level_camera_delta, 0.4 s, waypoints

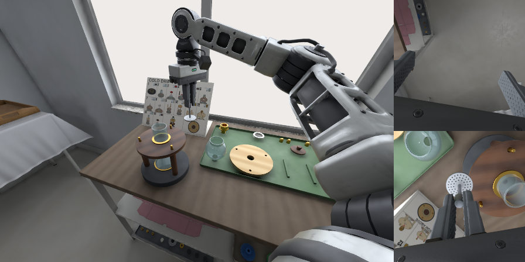R -24 182 434, 0 100 0, -70 0 -71, 11. L -372 -5 2, 0 100 1, -64 1 -77, 110. Base. Head -31 35. Camera 466, 0 57 82, 100 0 0

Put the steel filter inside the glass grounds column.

R417484474500500500489 L500500500 B500500500
